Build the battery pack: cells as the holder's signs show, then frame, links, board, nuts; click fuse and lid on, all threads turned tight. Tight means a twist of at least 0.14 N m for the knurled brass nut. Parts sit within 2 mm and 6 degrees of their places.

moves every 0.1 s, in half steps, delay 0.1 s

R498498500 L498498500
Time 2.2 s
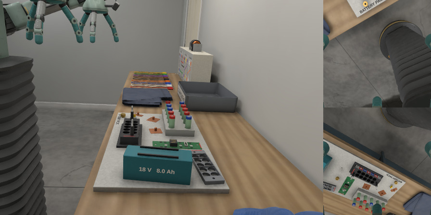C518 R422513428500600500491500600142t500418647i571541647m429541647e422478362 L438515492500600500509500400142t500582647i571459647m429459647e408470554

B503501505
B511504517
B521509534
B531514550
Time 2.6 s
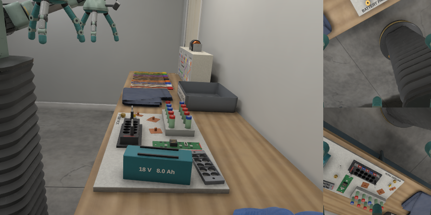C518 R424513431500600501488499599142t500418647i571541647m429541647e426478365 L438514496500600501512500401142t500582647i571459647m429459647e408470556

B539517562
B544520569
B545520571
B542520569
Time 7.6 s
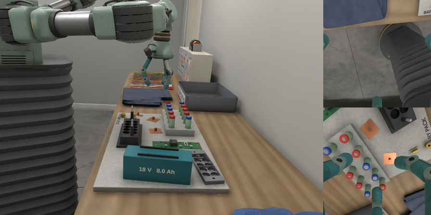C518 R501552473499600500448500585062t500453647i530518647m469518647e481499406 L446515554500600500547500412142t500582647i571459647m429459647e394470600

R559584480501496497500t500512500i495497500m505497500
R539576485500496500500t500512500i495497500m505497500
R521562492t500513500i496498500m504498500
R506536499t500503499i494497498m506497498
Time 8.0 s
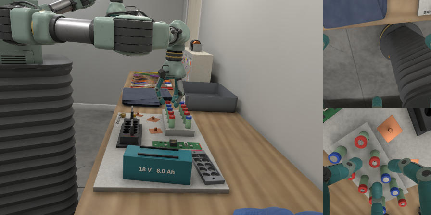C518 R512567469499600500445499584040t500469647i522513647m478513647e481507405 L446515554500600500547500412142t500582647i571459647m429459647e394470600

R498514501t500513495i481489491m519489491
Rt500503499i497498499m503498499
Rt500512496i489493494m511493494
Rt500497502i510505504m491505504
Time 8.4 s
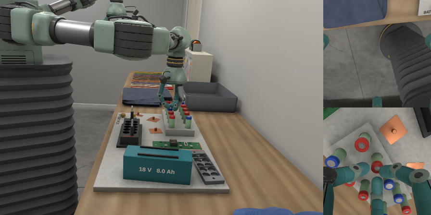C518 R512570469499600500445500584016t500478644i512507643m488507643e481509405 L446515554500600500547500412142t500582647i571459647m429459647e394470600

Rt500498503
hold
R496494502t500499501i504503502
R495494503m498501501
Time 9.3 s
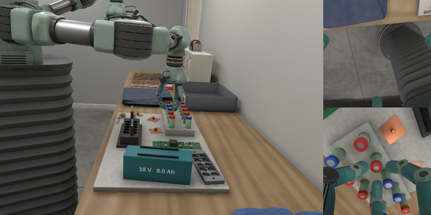C518 R512570469499600500445500584030t500477647i520512647m480511647e481509405 L446515554500600500547500412142t500582647i571459647m429459647e394470600

R499522498
R498522501
R498514501
R496508502
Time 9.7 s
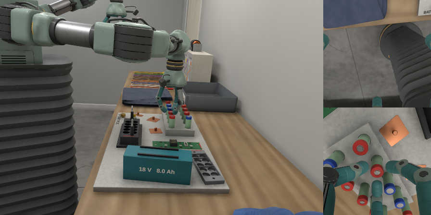C518 R512574469499600500445500584030t500477647i520512647m480511647e481511405 L446515554500600500547500412142t500582647i571459647m429459647e395470600

hold
hold
R498498501
Rt500505500i495497500m505497500
hold
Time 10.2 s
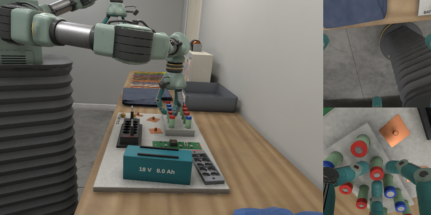C518 R512575469500600500445500584030t500477647i520512647m480511647e481512405 L446515554500600500547500412142t500582647i571459647m429459647e394470600

Rt500505500i495497500m505497500
R496496500t500503499i495497498m505497498
Rt500511495i486492492m514492492
Rt500514493i482490489m518490489
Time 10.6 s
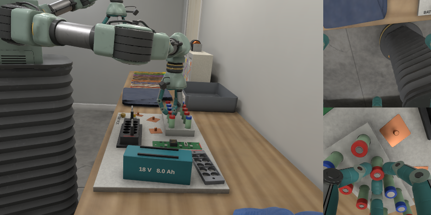C518 R513575469499600500445500584019t500482647i515509647m485508647e481512406 L446515554500600500547500412142t500582647i571459647m429459647e394470600

hold
Rt500515492i481489488m519489488
Ri480488487m520489487
Rt500515492
Rt500516492i479488487m521489487
Rm521488487
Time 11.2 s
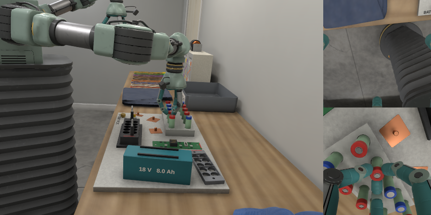C518 R512575469499600500445500584015t500484645i514508646m487507646e481512405 L446515554500600500547500412142t500582647i571459647m429459647e394470600

R498484501
R498462501
R494438501
R486424498
R467428492t500515492i480488487m520489487
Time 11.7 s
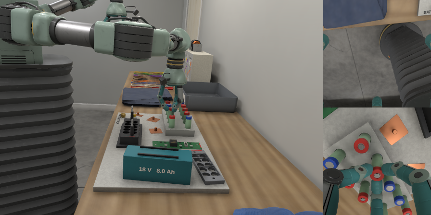C518 R512570469500600500445500584015t500484645i514508646m487507646e481509405 L446515554500600500547500412142t500582647i571459647m429459647e394470600

R441444485
R415468477
R398488475
R390504472
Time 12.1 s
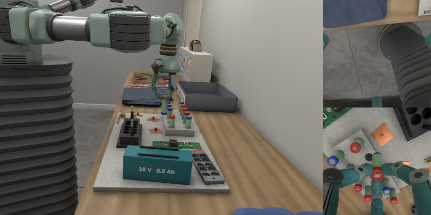C518 R504560466500600500445500584015t500484645i514508646m487507646e479505400 L446515554500600500547500412142t500582647i571459647m429459647e394470600

R390514472
R405520476
R431526483
R458522492
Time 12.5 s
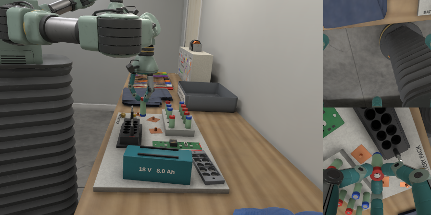C518 R485562461500600500445500584015t500484645i514508646m487507646e475507392 L446514554500600500547500412142t500582647i571459647m429459647e394470600

R480512496
hold
R496498502
hold
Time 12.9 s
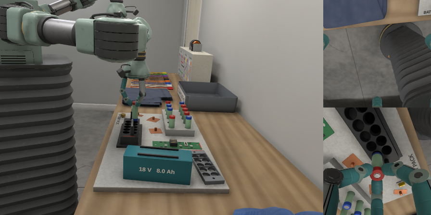C518 R480566460500600500445500584015t500484645i514508646m487507646e474509390 L446515554500600500547500412142t500582647i571459647m429459647e395470600

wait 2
R498500501
R498502501
R498508501
R498510501
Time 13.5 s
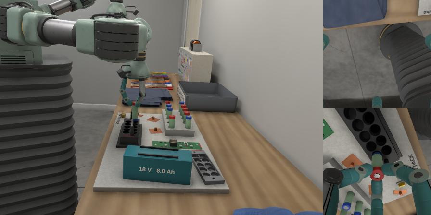C518 R480566460499600500445500584015t500484645i514508646m487507646e474509390 L446515554500600500547500412142t500582647i571459647m429459647e395470600

R498510501
R496510502
R496510500
R496510500
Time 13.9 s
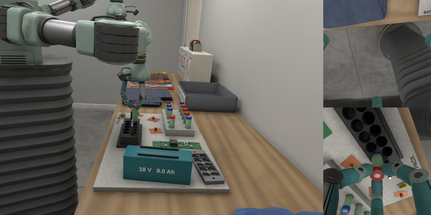C518 R480568460499600500445500584015t500484645i514508646m487507646e474511390 L446515554500600500547500412142t500582647i571459647m429459647e395470600

R497510499
R498510501
R498510501
R496510502
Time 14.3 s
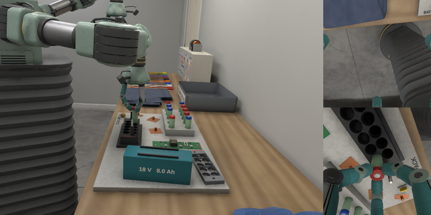C518 R480571460499600500445500584015t500484645i514508646m487507646e474512390 L446515554500600500547500412142t500582647i571459647m429459647e395470600

R496510502
R496510500
R497510499t500510495i487492493m513493493
Rt500502499i497498499m503498499
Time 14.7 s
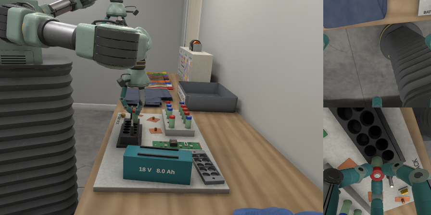C518 R480573460499600500445500584015t500484645i514508646m487507646e474513390 L446515554500600500547500412142t500582647i571459647m429459647e395470600

R498500501t500499500i501500500m499500500
Rt500498500i502501500m498501500
Rt500498499
hold
Rt500499500
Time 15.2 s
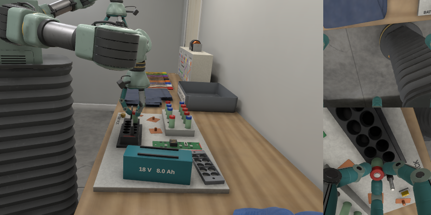C518 R480575460499600500445500584021t500482646i516509646m484509646e474514390 L446515554500600500547500412142t500582647i571459647m429459647e395470600

hold
hold
Rt500501500
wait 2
R498476501500502500500t500498500i502501500m498501500
R499454503500504500500t500498500
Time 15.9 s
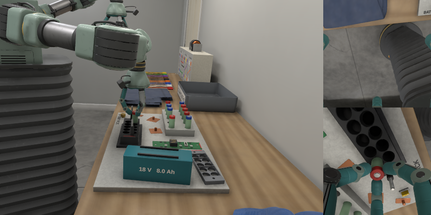C518 R480574460499600500445500584021t500482645i516509646m484509646e474513390 L446515554500600500547500412142t500582647i571459647m429459647e395470600

R512438510500508500500m498501500
R528442520500514500500t500498501i502501500m498502500e516470528
R554460538500520500500t500498501i502501500e525476546
R574478550500524500500
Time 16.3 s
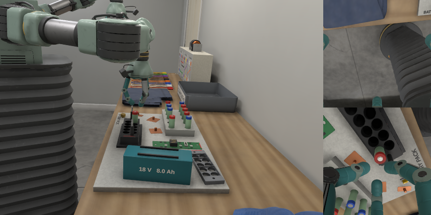C518 R483565462499600500450499587026t500479646i518510646m482510646e475509392 L446514554500600500547500412142t500582647i571459647m429459647e395470600

R587498559499524498500m499501500
R593506561499526498500t500499500
R592514559499526498500
R583518555499524498500
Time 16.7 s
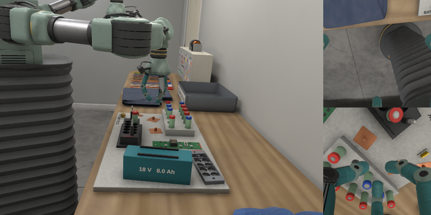C518 R500564473499600500465500594029t500478646i520511646m481511646e480508403 L446515554500600500547500412142t500582647i571459647m429459647e395470600

R563524542501520497500
R541526529501514497500
R520518513
hold
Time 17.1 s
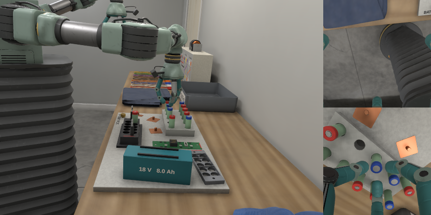C518 R511569480500600500476500597029t500477646i520511646m481511646e484510414 L446515554500600500547500412142t500582647i571459647m429459647e395470600

R498500501500502500500
R496498500
hold
R497498499
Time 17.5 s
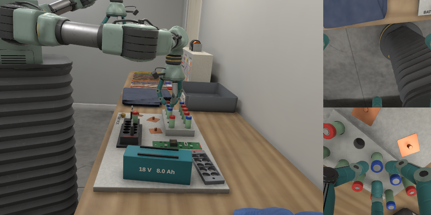C518 R512570480500600500477500597029t500477646i520511646m481511646e484511415 L446514554500600500547500412142t500582647i571459647m429459647e394470600

R497506499
R497516499
R498522501
R498522501
R496516502
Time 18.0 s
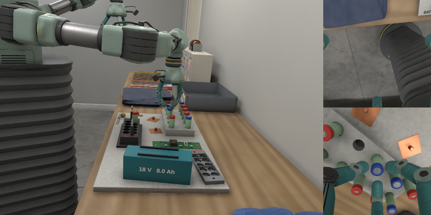C518 R512573480499600500477500597029t500477646i520511646m481511646e484513415 L446515554500600500547500412142t500582647i571459647m429459647e394470600

R496510500
hold
hold
hold
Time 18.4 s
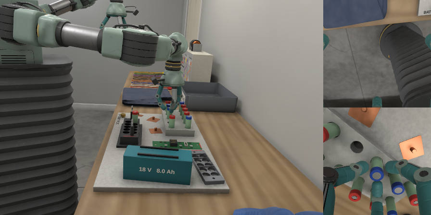C518 R512576480499600500477500597029t500477646i520511646m481511646e484514415 L446515554500600500547500412142t500582647i571459647m429459647e395470600

Rt500504500i496498500m503498500
hold
Rt500504500m503498500
Rt500504500i496498500m503498500
Rt500502499i497498499m503498499
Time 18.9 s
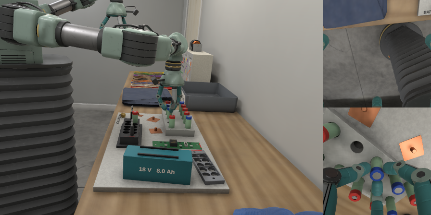C518 R512576480499600500477500597022t500481646i516509646m483510646e484514415 L446515554500600500547500412142t500582647i571459647m429459647e395470600

Rt500513494i484491491m516491491
Rt500522488i473485481m527484481
Rt500524486i471484478m529483478
Rt500522487i473484479m528484480
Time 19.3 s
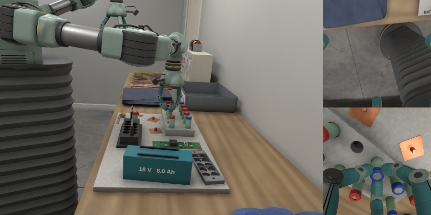C518 R512576480499600500477500597015t500485645i513507645m486508645e484514415 L446515554500600500547500412142t500582647i571459647m429459647e395470600

Rt500520488i474485481m526485481
Rt500519489i475486482m525486482
Ri476486483m524486483
hold
Rt500518490m524486484
R498482501
R498458501i476487484
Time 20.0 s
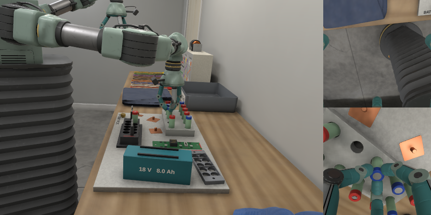C518 R512576480499600500477500597015t500485645i513507645m486508645e484514415 L446515554500600500547500412142t500582647i571459647m429459647e395470600

R494428496
R485408492500504500500
R468406476500508500500i477487484m523487484
R445416456500510500500
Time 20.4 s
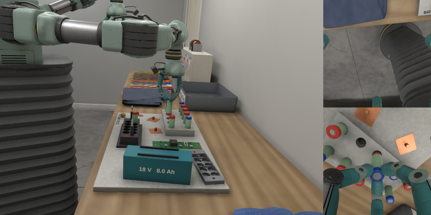C518 R511563479500600500478500598015t500485645i513507645m486508645e484509414 L446515554500600500547500412142t500582647i571459647m429459647e395470600

R422432438500512500500t500517490
R410446426500512500500
R405456422500512500500
R403464421498512501500
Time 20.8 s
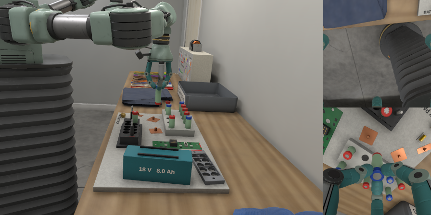C518 R497551468500600500486500599015t500485645i513507645m486508645e480503403 L446515554500600500547500412142t500582647i571459647m429459647e394470600

R411480428498512501500t500518489i476487483m524486483
R426502441498510501500
R446536460499508503500
R470568479t500519489i474486482m526485482
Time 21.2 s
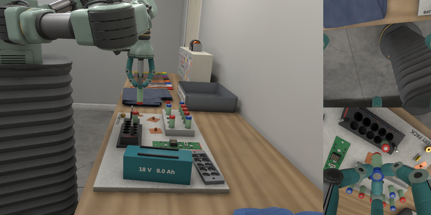C518 R482549455501600500492500600015t500485645i513507645m486508645e473502388 L446514554500600500547500412142t500582647i571459647m429459647e395470600

R487584493t500520489i474485481m527485481
R496578500t500520488i473485480m527485480
R496554502
R496526500
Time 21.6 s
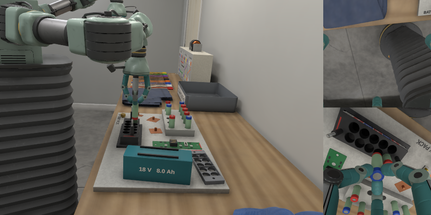C518 R480564454499600500494500600015t500485645i513507645m486508645e470509385 L446515554500600500547500412142t500582647i571459647m429459647e395470600

hold
hold
hold
hold
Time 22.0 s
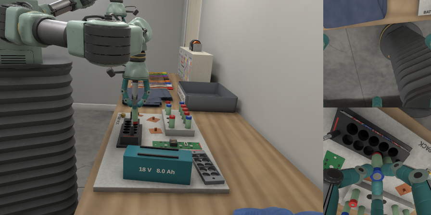C518 R480566454500600500494500600015t500485645i513507645m486508645e470511384 L446514554500600500547500412142t500582647i571459647m429459647e395470600

R497498504
R496500506
R496502506
R497506504
R496508502
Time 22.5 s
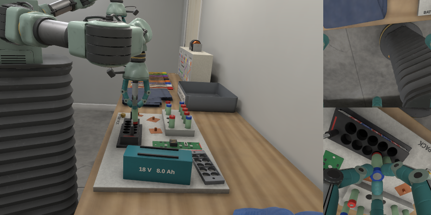C518 R480567454500600500494500600015t500485645i513507645m486508645e471511385 L446515554500600500547500412142t500582647i571459647m429459647e395470600

R496510500
R496510502
R498510501
R498510501
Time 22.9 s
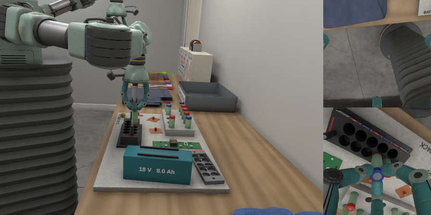C518 R480569454499600500494500600015t500485645i513507645m486508645e470512385 L446515554500600500547500412142t500582647i571459647m429459647e395470600

R497510499
R497510499
R496510502
R496510502
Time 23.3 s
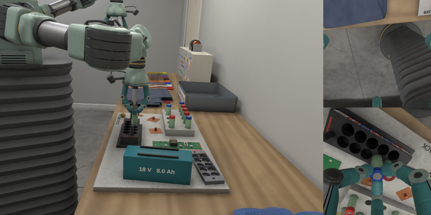C518 R480571454500600500494500600015t500485645i513507645m486508645e470513385 L446515554500600500547500412142t500582647i571459647m429459647e395470600

R496510502
R498510501
R498508501t500511495i484491491m516491491
Rt500501499i498499499m502499499
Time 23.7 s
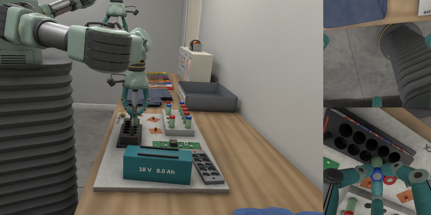C518 R480574454499600500494500600015t500485645i513507645m486508645e470514385 L446515554500600500547500412142t500582647i571459647m429459647e395470600

R496500500t500499500i501501500m499501500
Rt500498500i502501500m498501500
hold
R498496501
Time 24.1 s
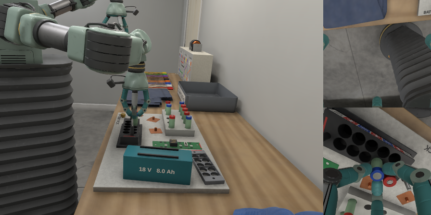C518 R480575454500600500494500600020t500482645i515509646m484509646e470515385 L446515554500600500547500412142t500582647i571459647m429459647e395470600

hold
hold
hold
R501476502t500499500i501501500m499501500e505484506
R510454502
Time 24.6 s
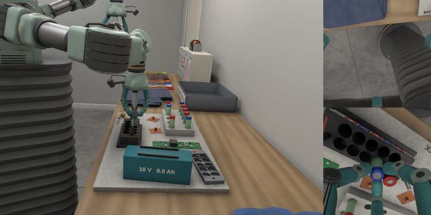C518 R480574454500600500494500600021t500482645i516509646m484509646e470515385 L446515554500600500547500412142t500582647i571459647m429459647e395470600

R533444504
R559452506t500498500i502501500m499501500
R588470510t500497501i503502501m498501501
R606488510t500497501
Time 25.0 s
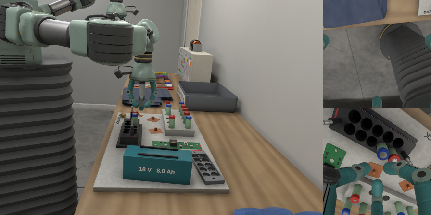C518 R487566455499600500494500600024t500480645i517510646m482510646e471510386 L446514554500600500547500412142t500582647i571459647m429459647e395470600

R613502511m498501501
R606512510
R582520508t500499500
R554524505
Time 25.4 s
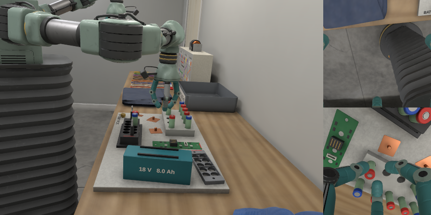C518 R508567457499600500494500600029t500478646i519511647m481511647e476509393 L446515554500600500547500412142t500582647i571459647m429459647e395470600

R526516503
hold
R498498501501502497500
hold
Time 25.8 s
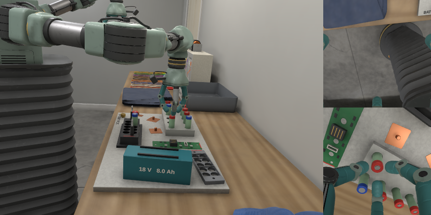C518 R513570457499600500494500600029t500477646i519511647m481511647e477511397 L446515554500600500547500412142t500582647i571459647m429459647e394470600

hold
R496506502
R496516502
R496522502
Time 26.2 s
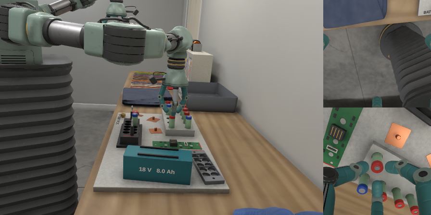C518 R513571457500600500495500600029t500477646i519511647m481511647e477511396 L446515554500600500547500412142t500582647i571459647m429459647e394470600

R497522499
R497516499
R498510501
hold
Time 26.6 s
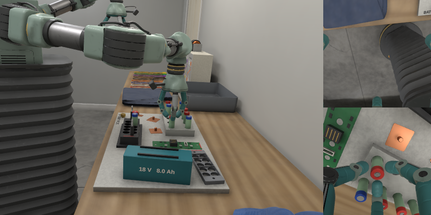C518 R513575457500600500495500600029t500477646i519511647m481511647e477513396 L446515554500600500547500412142t500582647i571459647m429459647e395470600

R496498502
hold
Rt500504500i496498500m504497500
hold
Rt500504500i496497500m505497500
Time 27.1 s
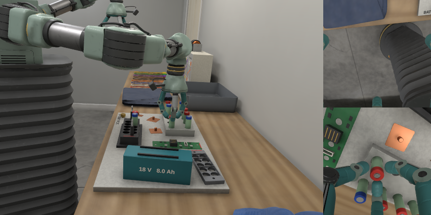C518 R513576457500600500495500600026t500479646i518510647m482510647e477514396 L446515554500600500547500412142t500582647i571459647m429459647e395470600

Ri499499500m501499500
Rt500507497i490494495m510494495
Rt500516492i479488487m521488487
Rt500522488i472484480m528484480
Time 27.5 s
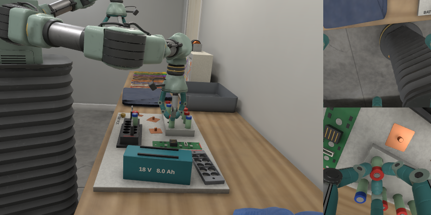C518 R513576457500600500495500600017t500483646i514508646m486508646e477514396 L446515554500600500547500412142t500582647i571459647m429459647e395470600

Ri474486482m526486482
Rt500520489i475486482m525486482
Rt500519489i477486483m524487483
Rt500518490i477487484m523487484
Ri478487485m522487485
Rt500517491
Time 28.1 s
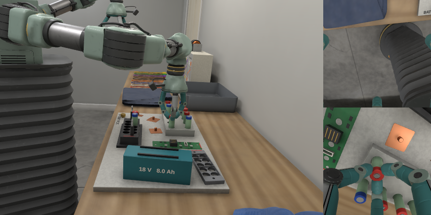C518 R513576457500600500495500600015t500484645i513507645m487508646e477514396 L446515554500600500547500412142t500582647i571459647m429459647e394470600

hold
R496482502
R496458502
R493430499
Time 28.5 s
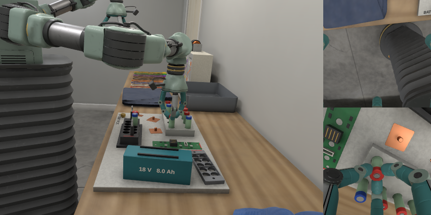C518 R513574457500600500495500600015t500484645i513507645m487507646e477514396 L446515554500600500547500412142t500582647i571459647m429459647e394470600

R485410496
R462408490
R430416481
R403436472
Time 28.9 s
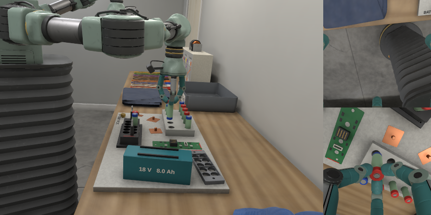C518 R509559456500600500495500600015t500484645i513507645m487507646e476507395 L446515554500600500547500412142t500582647i571459647m429459647e394470600

R387452467
R386472468
R392490471
R412518477
